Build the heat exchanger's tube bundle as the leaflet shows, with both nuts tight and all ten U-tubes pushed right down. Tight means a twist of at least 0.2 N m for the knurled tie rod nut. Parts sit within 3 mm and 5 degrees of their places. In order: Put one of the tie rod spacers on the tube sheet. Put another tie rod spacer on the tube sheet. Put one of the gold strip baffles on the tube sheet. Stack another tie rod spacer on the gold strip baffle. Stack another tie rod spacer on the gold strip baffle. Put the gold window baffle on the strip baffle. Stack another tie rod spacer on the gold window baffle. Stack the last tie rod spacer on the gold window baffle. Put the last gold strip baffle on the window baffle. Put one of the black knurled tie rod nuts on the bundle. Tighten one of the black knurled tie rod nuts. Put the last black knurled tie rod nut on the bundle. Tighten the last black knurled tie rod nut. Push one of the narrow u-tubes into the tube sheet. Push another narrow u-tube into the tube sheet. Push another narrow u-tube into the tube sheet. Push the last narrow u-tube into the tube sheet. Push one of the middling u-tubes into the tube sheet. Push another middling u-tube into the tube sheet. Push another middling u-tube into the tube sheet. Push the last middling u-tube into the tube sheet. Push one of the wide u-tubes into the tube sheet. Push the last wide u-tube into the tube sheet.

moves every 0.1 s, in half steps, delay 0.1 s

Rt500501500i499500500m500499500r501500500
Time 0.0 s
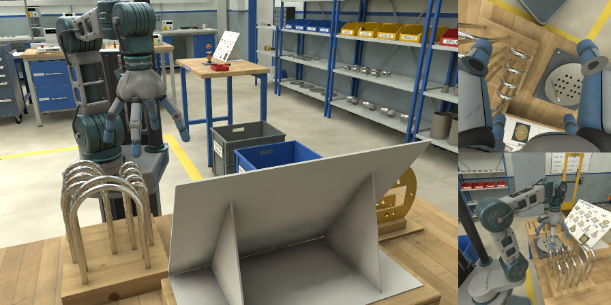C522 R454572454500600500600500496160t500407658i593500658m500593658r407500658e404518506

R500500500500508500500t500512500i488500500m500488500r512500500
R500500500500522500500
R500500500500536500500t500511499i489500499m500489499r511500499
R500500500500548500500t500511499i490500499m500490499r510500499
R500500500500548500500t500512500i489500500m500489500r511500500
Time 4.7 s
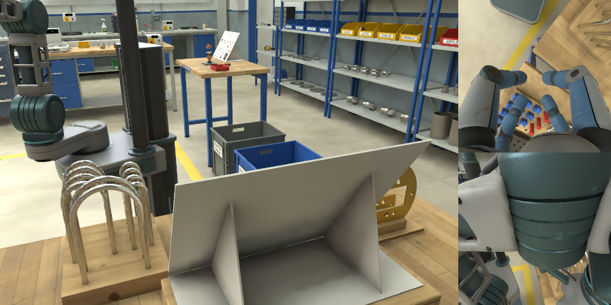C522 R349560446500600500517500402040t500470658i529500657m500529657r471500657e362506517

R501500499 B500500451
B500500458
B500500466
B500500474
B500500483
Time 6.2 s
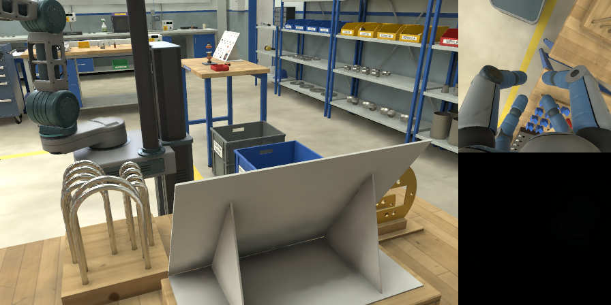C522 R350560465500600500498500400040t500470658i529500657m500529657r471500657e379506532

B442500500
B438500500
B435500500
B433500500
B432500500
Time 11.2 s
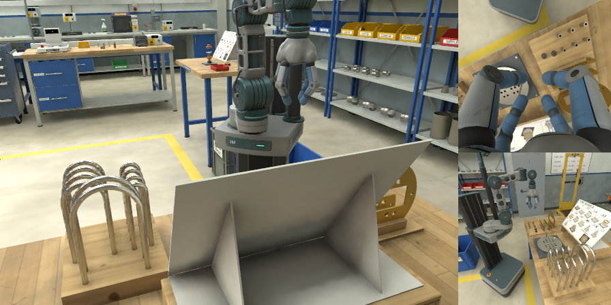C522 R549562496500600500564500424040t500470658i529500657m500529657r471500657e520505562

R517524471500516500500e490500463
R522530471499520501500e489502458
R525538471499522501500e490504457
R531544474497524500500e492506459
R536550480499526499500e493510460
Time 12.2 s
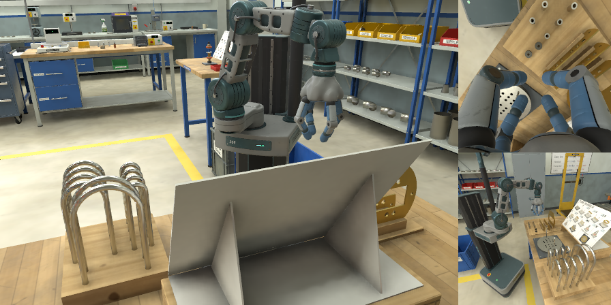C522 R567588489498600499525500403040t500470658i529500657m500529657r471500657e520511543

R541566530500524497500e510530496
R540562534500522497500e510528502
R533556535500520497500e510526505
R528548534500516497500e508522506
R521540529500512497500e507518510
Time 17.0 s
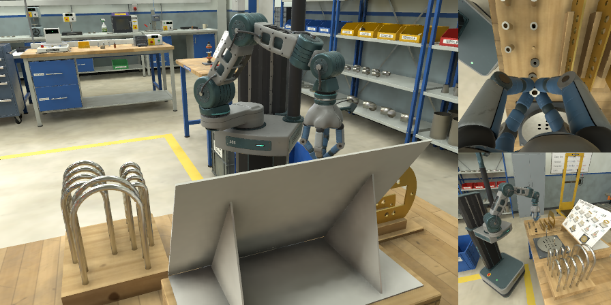C522 R567602494500600500452500412009t500486656i514500655m500514655r486500655e519519544

R420424454500584500500
R416440441500580500500
R415464429501576501500
R418484420501570501500
R421500417500560500500
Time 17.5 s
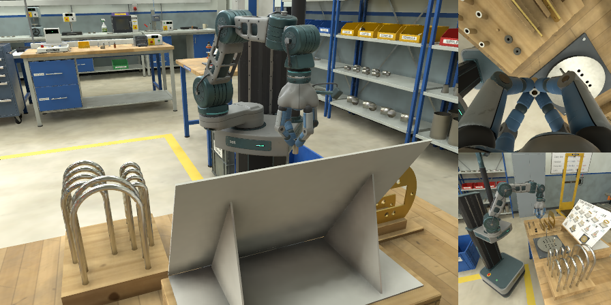C522 R544586477500600500404500473009t500486656i514500655m500514655r486500655e508517540

R428506422500552500500
R445508437500540500500
R464506457499526501500
R484502480499512501500
hold
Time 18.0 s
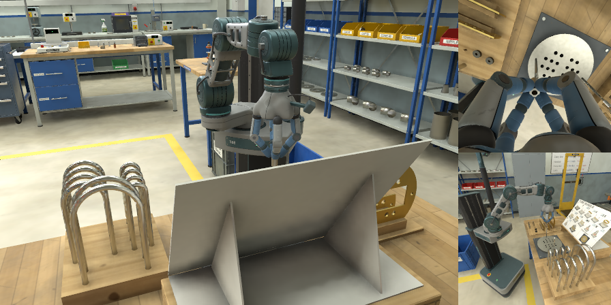C522 R531588463500600501400500505009t500486656i514500655m500514655r486500655e506521530

hold
hold
R499510501
R499522501
R500532500
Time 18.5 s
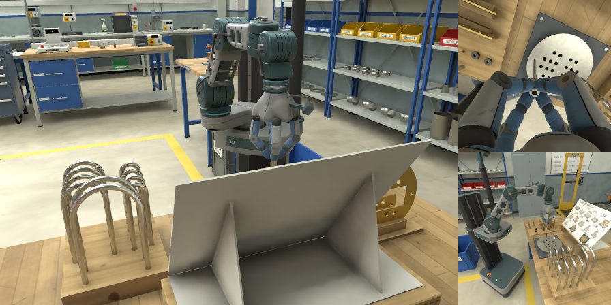C522 R531590463500600500400500505009t500486656i514500655m500514655r486500655e506521530

R500544500e497512500
R500566500e497520494
R500586500e499524493
R500598500e502526487
R500598500e504530483
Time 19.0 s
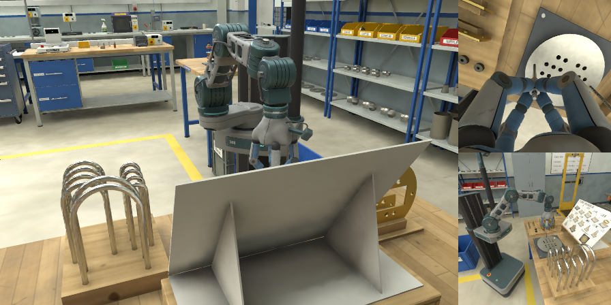C522 R531609463500600501400500505009t500486656i514500655m500514655r486500655e506527528

R500586500
R500568500
R501538501
R500512500
hold
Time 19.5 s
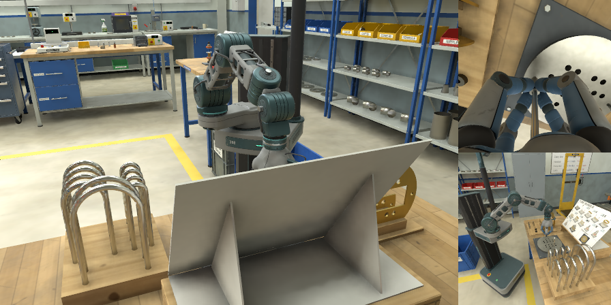C522 R531623463500600500400500505009t500486656i514500655m500514655r486500655e507531525

hold
hold
Rt500506497i490501495m500490495r510501495
Rt500501500i499500500m500501500r499500500
Rt500498500i502500500m500502500r498500500
hold
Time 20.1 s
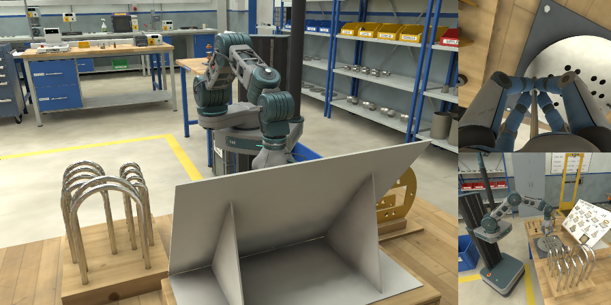C522 R531623463500600500400500505013t500485656i516500656m500516656r484500656e507531525

hold
hold
hold
hold
R500472500t500490501i510500501m500510501r490500501
R500440500t500488501i512500501m500512501r488500501
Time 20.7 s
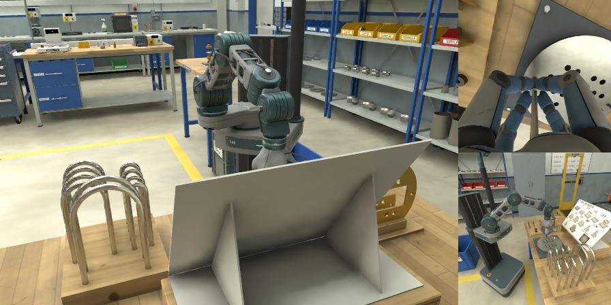C522 R531621463500600500400500505018t500481656i518500656m500518656r482500656e506531526

R500412500t500490501i510500501m500510501r490500501
R501400501t500495501i506500501
R503394506m500503501r497500501
R512404516500500500500
R536448548e504478537
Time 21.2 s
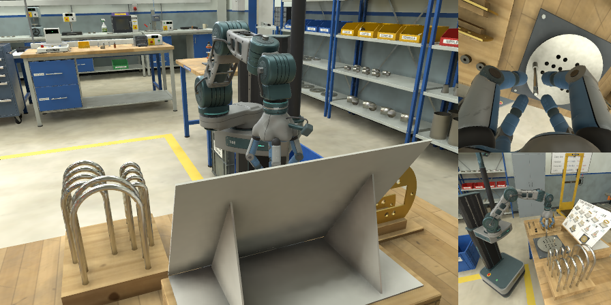C522 R532596464500600499400500505039t500471657i529500657m500529657r471500657e505522532

R560498583
R572524602
R574528604
R574530604
R574530604
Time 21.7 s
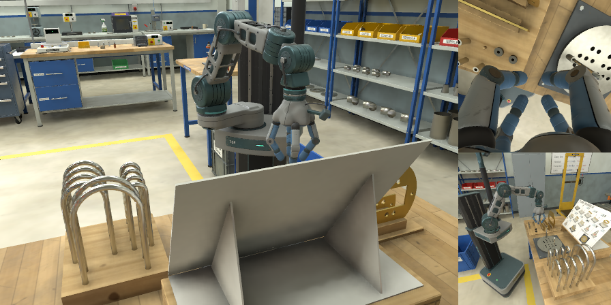C522 R548599487500600499400500505039t500471658i529500657m500529657r471500657e508517543

R577536598
R577544590
R575560575e541518512
R573572558
R558566536
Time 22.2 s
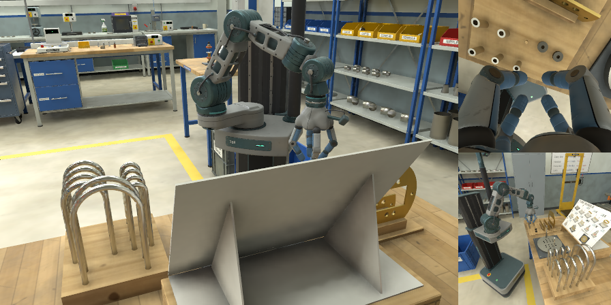C522 R570614511500600499400500505039t500471658i529500657m500529657r471500657e518518551

R540552520
R520530506
R506510503
hold
hold
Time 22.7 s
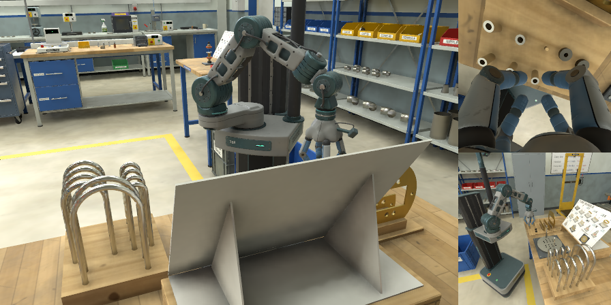C522 R575621514500600500400500505039t500471658i529500657m500529657r471500657e523521550

hold
R501518499t500506500i495500500m500494500r506500500
R501536499t500512500i489500500m500488500r512500500
R500546497t500512500i489500500m500488500r512500500
R499540499t500506500i494500500m500495500r505500500
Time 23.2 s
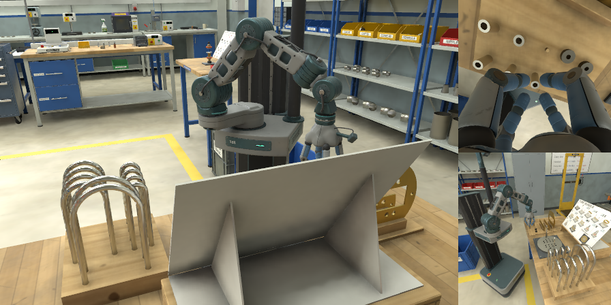C522 R575627514500600500400500505020t500481658i521500657m500520658r480500658e525523548

R499524501t500503500i495500500m500495500r505500500
R500508500500500500500t500503499i497500499m500496499r504500499
Rt500506497i492500496m500491496r509500496
Rt500501500i499500500m500499500r501500500
hold
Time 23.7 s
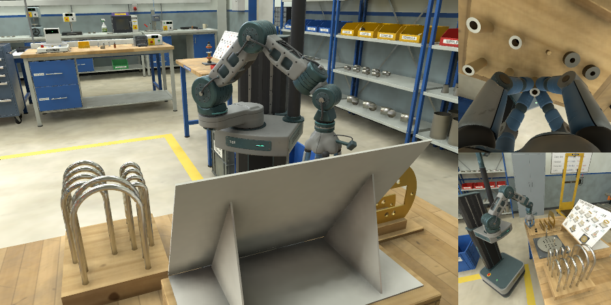C522 R575631514500600500400500505013t500485657i516500657m500516657r484500657e526524547

Rt500501500i499500500m500497499r503500499
Rt500505497i493500497m500492496r508500496
R500484500t500504498i495500498m500494497r506500497
R500458500t500502499i497500498m500496498r504500498
R491430490
R477408472
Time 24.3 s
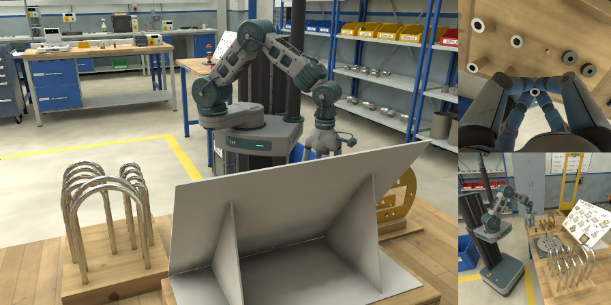C522 R575625514500600500400500505011t500485657i516500657m500515657r485500657e523521549

R461400454
R450404443t500503499m500495498
R443408433t500503498i496500498
R441410430
R435416429
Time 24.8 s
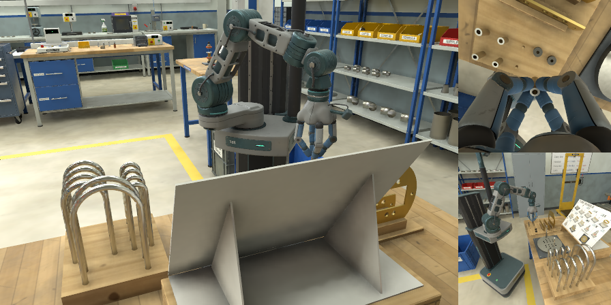C522 R565602501500600500400500505011t500485657i516500656m500515657r485500657e514516549

R424428429499500501500t500504499i495500498m500493497r506500497
R413444426496500501500t500505498i493500497m500491496r508500496
R403464427496500501500i492500496m500491495r509500495
R398480428494500503500i493500497m500492496r508500496e472510482
R394492429493502501500t500504498i495500497m500493496r506500497
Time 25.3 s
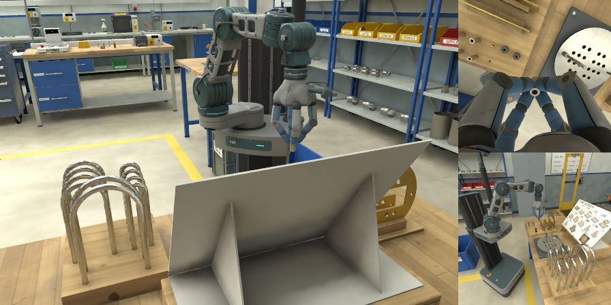C522 R541584480500600498400500505010t500486657i515500656m500515657r486500657e504515544

R392496430493502501500
R391498432493500501500i495500498m500494497
R394502432493500501500m500493497
R391506435i494500497m500492496r507500497
R391512437
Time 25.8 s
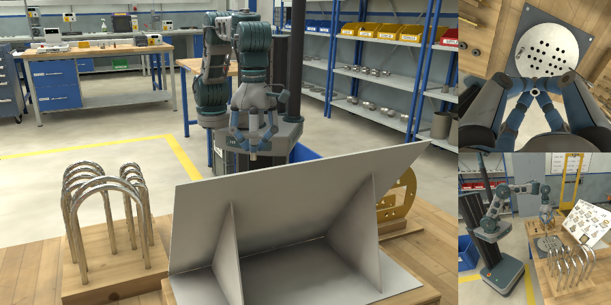C522 R512583462500600492400500505011t500486657i515500656m500515657r485500657e495519536

R392516439
R406516448
R427512462
R457506477
R482502489
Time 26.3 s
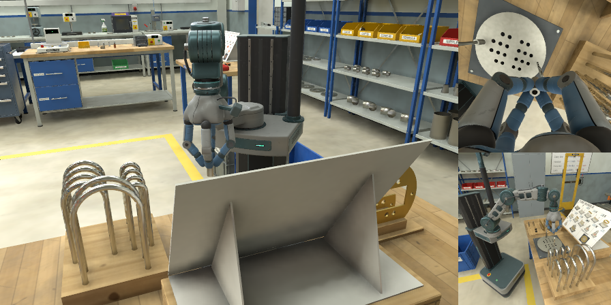C522 R489587449500600492400500505010t500486657i515500656m500515657r485500657e489525526

hold
R500500500499500501500
hold
Ri495500498m500493497
R501502501
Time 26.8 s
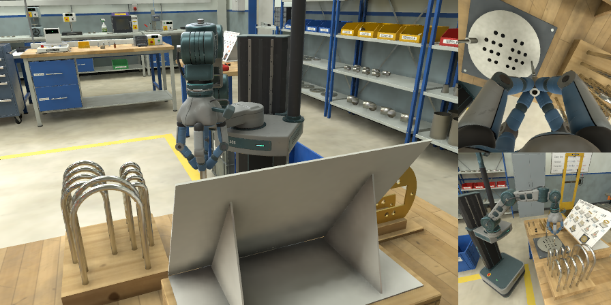C522 R487587448499600492400500505010t500486657i515500656m500515657r485500657e488525525

R501508501
R500516500
R499522499503500500500e498516491
R500528497506500500500
R500542494510500499500r506500497
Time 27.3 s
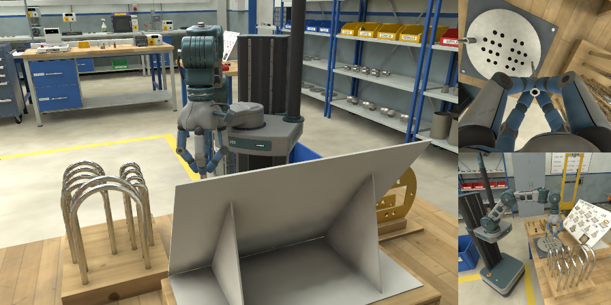C522 R487590448499600492400500505011t500486657i515500656m500515657r485500657e488527525

R500560494513500499500t500503498m500494497
R499576496
R499584499503500500500
R500584500t500505498i493500497m500492496r507500496
R500584500t500506497i492500496m501490495r509500495
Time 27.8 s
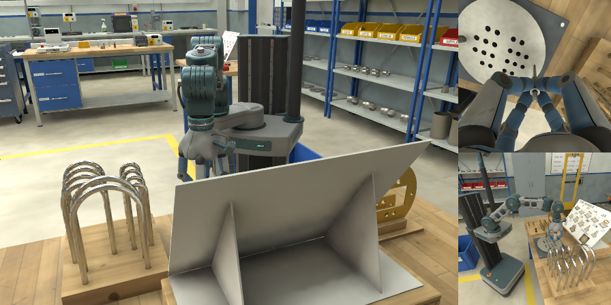C522 R487609447500600500400500505011t500485656i515500656m500515657r485500657e488535518

R500570500i491500495
R500552500
R500528500
R500510500t500506497m501489494r510500495
Ri491500495
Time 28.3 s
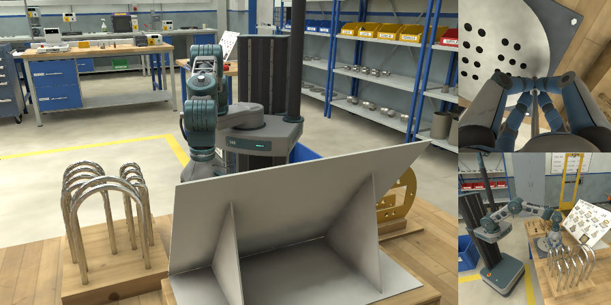C522 R487624447500600500400500505010t500486656i515500656m500515657r486500656e488538516

Ri490500495r511500495
Rm501489494
Rt500503499i495500498m500494498r506500498
Rt500501500i501500500m500500501r500500499
Rt500498500i502500500m500502500r498500500
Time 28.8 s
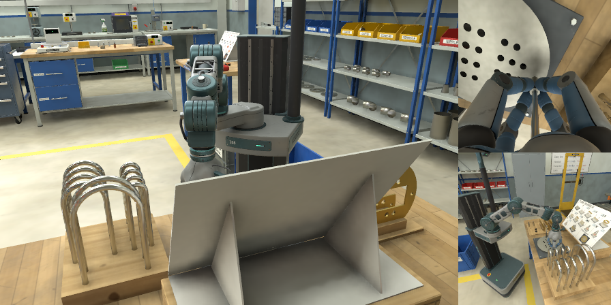C522 R487623447500600500400500505010t500486656i515500656m500515657r486500657e488538516

Rt500497499i503500499m500503499r497500499
Rm500502499
Rt500498500i501500500r498500500
Rt500498501i501500501m500502500r498500501
Rt500498501r498500501
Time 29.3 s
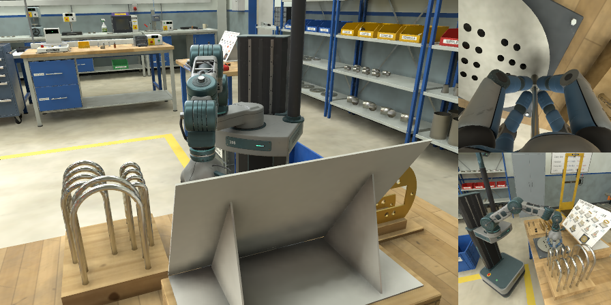C522 R487623447500600500400500505018t500481657i519500656m500519657r482500657e488538516

Rt500498501i502500502m500502501r498500501
hold
Ri501500501
R500496500t500494500i506500500m500506500r493500500e497506503
R500472500t500489500i511500500m500511500r489500500
R500444500
R500418500i506500500m500506500r494500500
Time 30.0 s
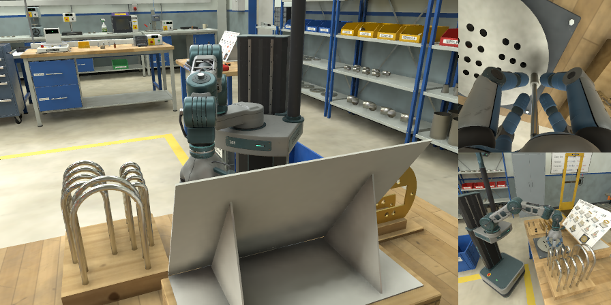C522 R487618447500600499400500505039t500471657i529500658m500529658r472500657e488537518

R501402501501498499500
R503394503
R513400505
R550434522500506500500
R589474540501510501500e534470537
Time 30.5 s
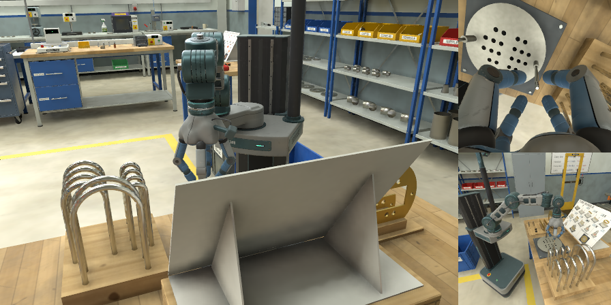C522 R491594449500600499400500506043t500469657i531500658m500531658r469500657e490528522

R611496553503510500500
R614504556501510499500
R614508556500510500500
R614506556500510500500
R615506554501510499500
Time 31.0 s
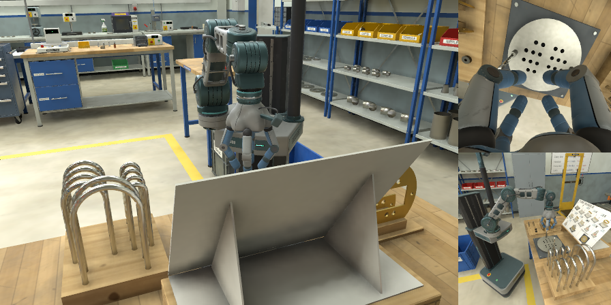C522 R521594463500600499401500516043t500469657i531500658m500531658r469500657e501521532

R614506553501512499500
R615506554501510499500
R615508554500510500500
R614514553500512500500
R611522550501512499500e548508505
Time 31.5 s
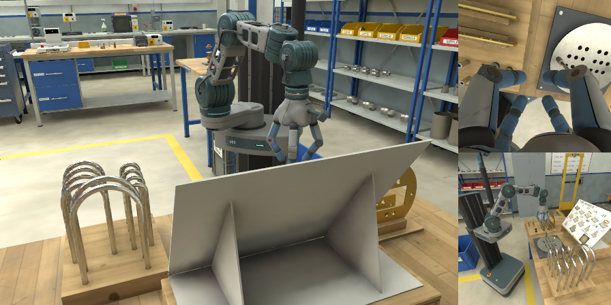C522 R552596478499600500403500526043t500469657i531500658m500531658r469500657e513518537

R609538541501512499500e553520495
R603556535500514500500
R596570528500516500500
R585574525500514500500
R566562518499512499500
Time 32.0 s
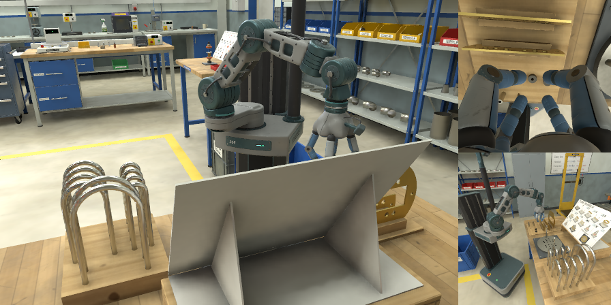C522 R578612487499600500408499538043t500469657i531500658m500531658r469500657e529525534

R546546512499508499500
R524524505500504497500
hold
hold
hold
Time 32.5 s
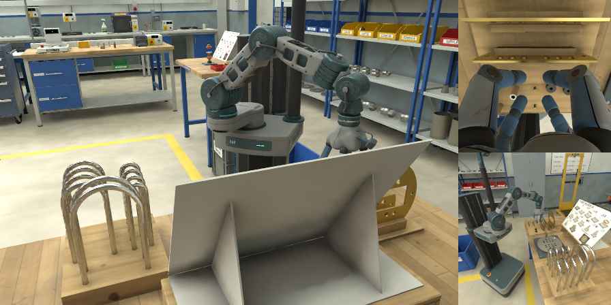C522 R584618488500600500409500542043t500469657i531500658m500531658r469500657e534527533

R500500500
R503500489t500504500i494500500m500495500r505500500
R510500469
R515504457t500504500i494500500m500495500r505500500
R517512457t500504500i494500500m500495500r505500500
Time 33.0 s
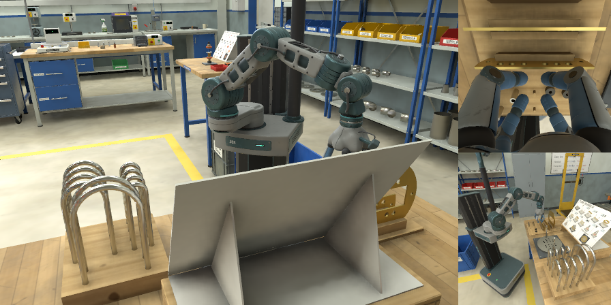C522 R586618483500600500409500542035t500473657i526500658m500527658r474500657e536530529

R511524468t500504500i494500500m500495500r505500500
R506542483t500504500i494500500m500495500r505500500
R500546494497500500500t500505500i494500500m500495500r505500500
R500538500t500505500i494500500m500495500r505500500
R500522500t500505500i494500500m500495500r505500500
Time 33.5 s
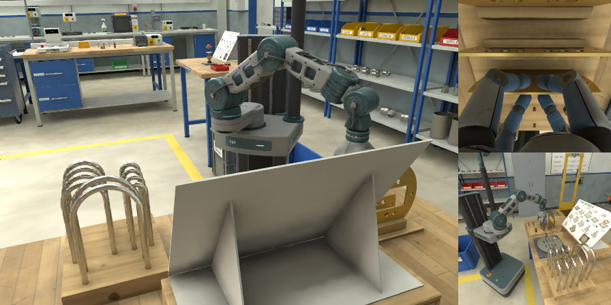C522 R588627479500600500409500542020t500480657i517500658m500519658r481500658e540535525

R499510501t500505500i494500500m500495500r505500500
Rt500505500i494500500m500494500r505500500
Rt500505500i499500500m500494500r505500500
R500500500t500505500i500500499m500500499r500500499
Rt500501499i495500498m500496498r503500498
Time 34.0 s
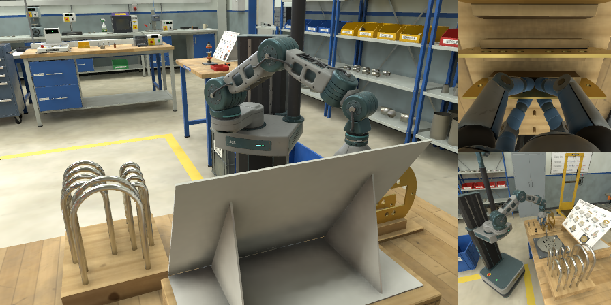C522 R588628479500600499409500542010t500487658i514500658m500516658r484500658e540535525

Rt500508495i481500490m500483491r516500491
Rt500516490i470500481m500471482r528500483
Rt500521486i464500474m500465475r535500476
R500494500i464500473r533500476
R500472500i465500474r532500477
R500444500e490482509
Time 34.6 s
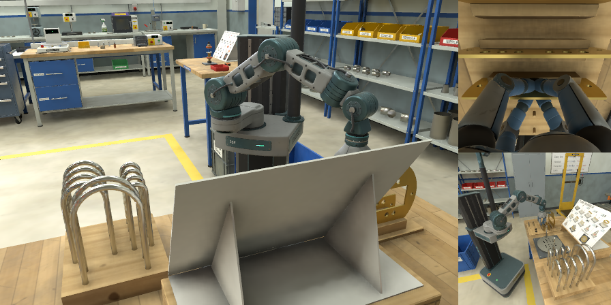C522 R588628479500600500409500542004t500489656i511500658m500512657r488500657e540535526

R494420500496500498500e476474522
R485408498489500497500e468464533
R465410494476500492500e447442554
R448418494465500486500e425436572
R435424492458500484500e413440583
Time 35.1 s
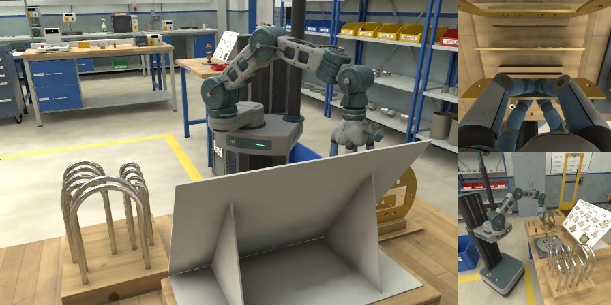C522 R583608477505599487409510541004t500489656i511500658m500512657r488500657e528523537

R430426491455500484500e410446585
R421436488455500484500e409460587
R411444486457500485500e410464583
R402456485461500487500e416468574
R400472483464500487500e425478566
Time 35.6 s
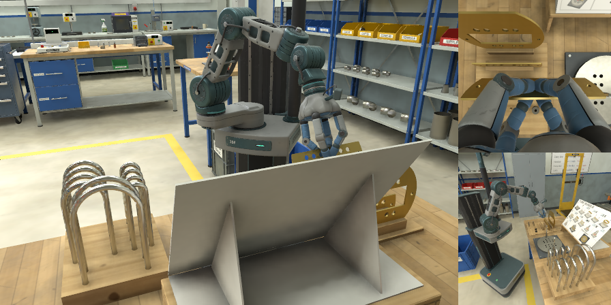C522 R562590473518584449413538531004t500489656i511500658m500512657r488500657e504512559

R396482482467500487500e434486561
R395484483469500487500
R395486483469500487500
R395488480468500489500
R395492480467500487500
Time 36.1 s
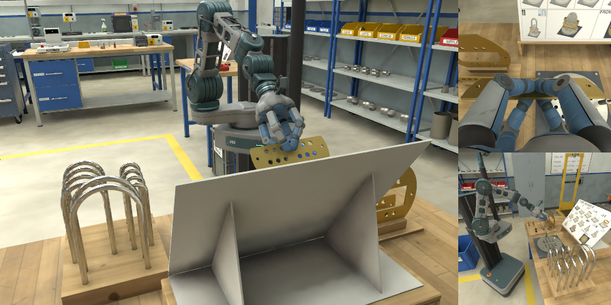C522 R538586468526565429418554519004t500489656i511500658m500512657r488500657e491509570

R400498477464500487500
R419516480460500486500
R438532483455500484500
R452544487454498483500
R460544486457500483500
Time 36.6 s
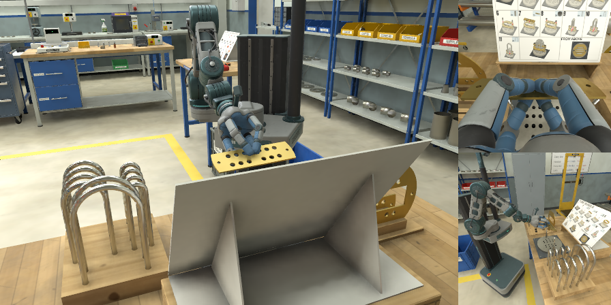C522 R514589462534529410426567494004t500489656i511500658m500512657r488500657e481518563

R462538486462502486500
R472528490471502489500
R486514497483500494500
Rt500519488i465501473m501466475r532501477
hold
